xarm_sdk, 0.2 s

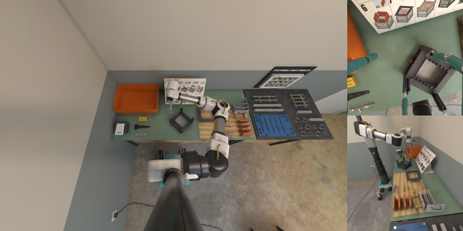R 545 -26 999, 0 -1 -100, -76 -66 1, 137, tips 0 -75 200, 65 38 199, -65 37 199. Base. Camera 39 8 1975, 38 -3 -92, -7 -100 1
arm.set_servo_cartesian([545.2, -25.6, 999.1, 179.4, -0.3, -49.0])
arm.set_gripper_position(665)
arm.move_thumb(0.0, -74.7, 199.8)
arm.move_index(65.0, 37.6, 199.1)
arm.move_middle(-64.8, 37.2, 199.2)
base.move(0.0, 0.0, 0.0)

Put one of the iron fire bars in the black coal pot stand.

arm.set_servo_cartesian([544.1, -28.8, 999.6, 179.6, -0.2, -49.0])
arm.set_gripper_position(667)
arm.move_thumb(0.0, -74.9, 199.8)
arm.move_index(65.0, 37.8, 198.8)
arm.move_middle(-65.1, 37.3, 199.1)
base.move(-10.8, -37.0, 0.0)
